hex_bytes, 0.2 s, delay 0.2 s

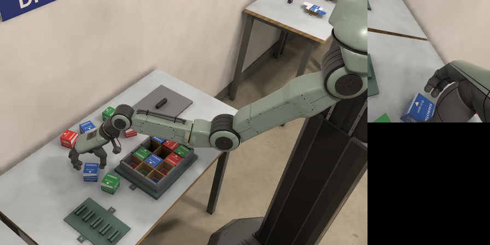R -244 1120 926, 0 100 0, -100 0 -1, 62, tips 19 15 149, 31 96 150, 8 96 150, -13 49 80. Base. Camera 1189, 6 69 73, 100 -9 0

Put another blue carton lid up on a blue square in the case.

7FD80086A80080080096180181E8008007D98008007D1800800800800800800800
